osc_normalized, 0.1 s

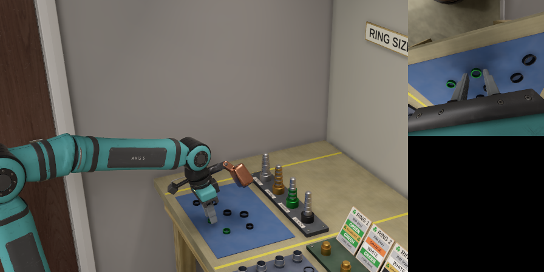R 555 117 23, 21 1 -98, -3 100 0, 32. Camera 71 -1310 999, 29 86 -43, 94 -33 -4

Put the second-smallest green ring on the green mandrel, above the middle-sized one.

[-0.001, -0.001, -0.005, 0.000, 0.000, 0.000, 0.41]
